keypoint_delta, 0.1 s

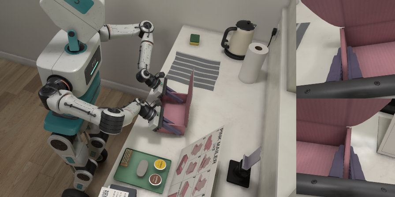R 200 1152 885, 82 56 -12, -15 0 -99, 9. L 229 1152 1109, 83 55 -12, -15 0 -99, 9. Base. Camera 1179, 3 72 69, 100 -4 0

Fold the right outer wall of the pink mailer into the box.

R499501496503498511500498491 L497501496498500487502500517
